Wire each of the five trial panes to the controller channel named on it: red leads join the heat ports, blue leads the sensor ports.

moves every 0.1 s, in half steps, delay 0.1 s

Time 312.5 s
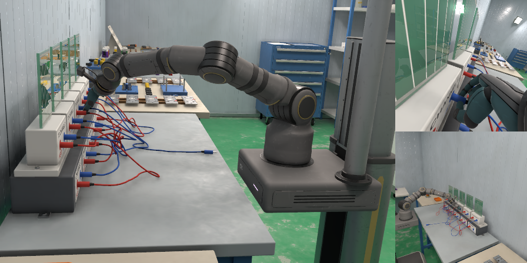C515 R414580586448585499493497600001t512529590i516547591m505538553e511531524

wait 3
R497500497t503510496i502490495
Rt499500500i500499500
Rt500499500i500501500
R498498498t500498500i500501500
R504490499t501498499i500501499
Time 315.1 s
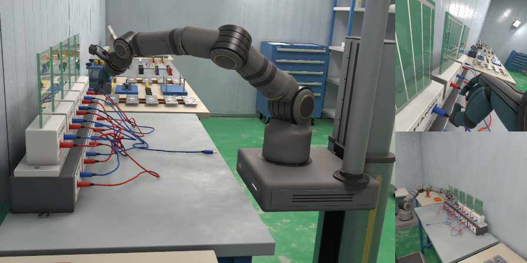C515 R422565590449586499492496600012t514522590i514557592m505536562e518522525

B500447500
B500440501
B500435501
B500433500
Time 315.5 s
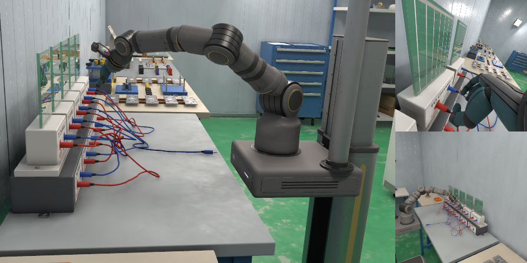C515 R419565613449586499492496600012t514522590i514557592m505536562e515522545

B500433500
B500436500
B500443501
B500452500
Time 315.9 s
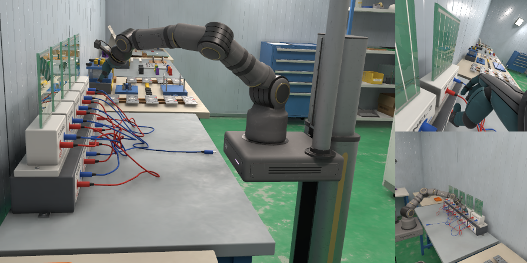C515 R414565643449586499492497600012t514522590i514557592m505536562e511522577

B500462500
B500474500
B500488501
hold
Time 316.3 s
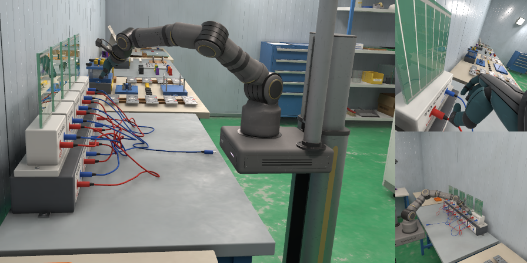C515 R413565654449586499492497600012t514522590i514557592m505536562e509522588

hold
hold
hold
hold
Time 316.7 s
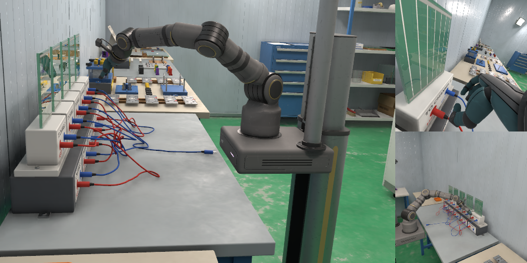C515 R413565653449586499492496600012t514522590i514557592m505536562e509522589

hold
R504500501500490500500
R510502500498478498500
R525504499493456494500
R540510494488438489500
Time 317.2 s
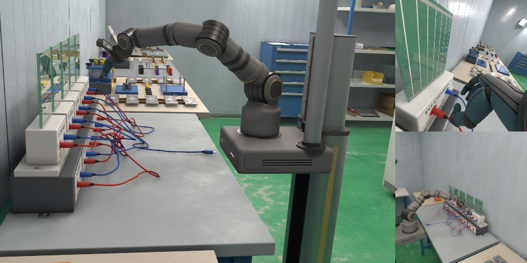C515 R413565653449586497487497599012t514522590i514557592m505536562e510520589

R556512488487422485500
R564512479488414481500
R570510472490410479500
R570510468494408478500
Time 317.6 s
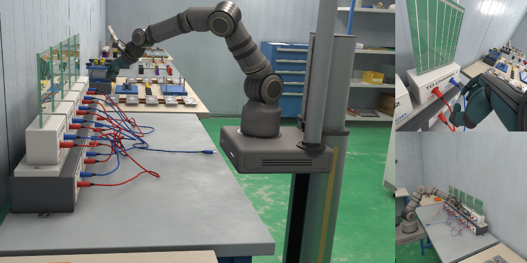C515 R423568650465589471446507584012t514522590i514557592m505536562e523503609

R573512467496406481500
R574516463498406481500
R576520461499406485500
R579524458499406487500
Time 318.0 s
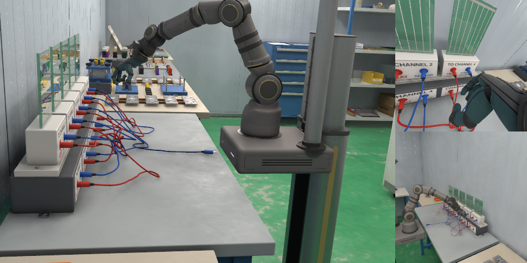C515 R434570645490591459416514553012t514522590i514557592m505536562e528500617

R581526456500406492500
R582526454499406494500
R582528452497406497500
R582528450494406499500
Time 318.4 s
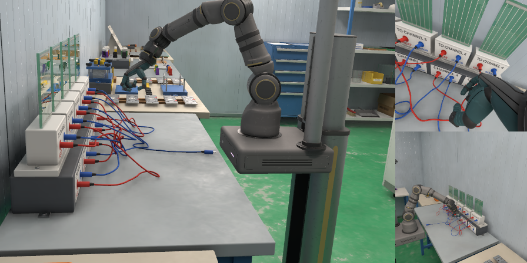C515 R448574638516591462402519504012t514522590i514557592m505536562e530499621

R583530448491406502500
R583532446489408504500
R584532445485408503500
R584534443482410500500
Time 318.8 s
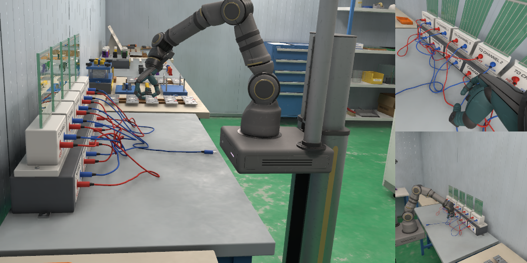C515 R463579629534590474416516448012t514522590i514557592m505536562e529499622

R583534440478410497500e473512494
R583536436476412497500
R584538432475414494500
R586542427477416491500
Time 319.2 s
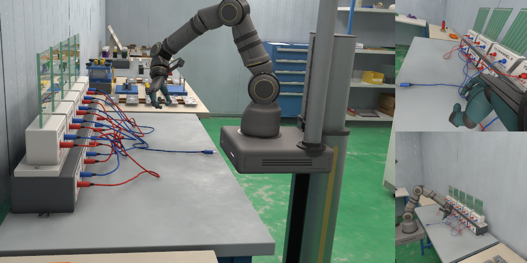C515 R476583620543588482447509416012t514522590i514557592m505536562e526501622

R589546419484424490500
R591550411488436491500
R592554407493458494500
R586556408497478495500
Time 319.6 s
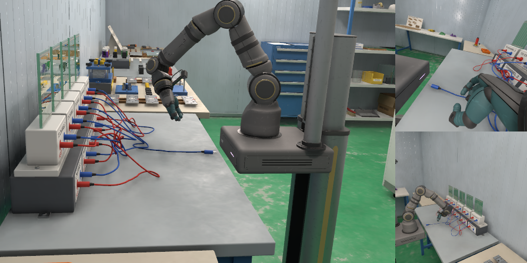C515 R490591608552585494488501401012t514522590i514557592m505536562e523502619

R569552417500492498500
R552546431
R530534455
R516522475
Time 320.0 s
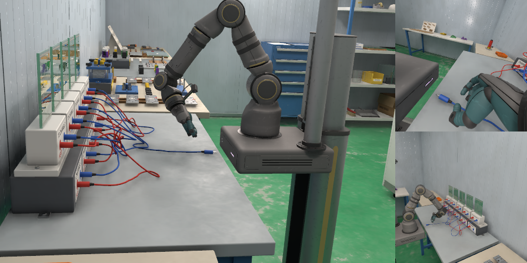C515 R503600594554584499498500400012t514522590i514557592m505536562e524502615

hold
R501504496
hold
hold
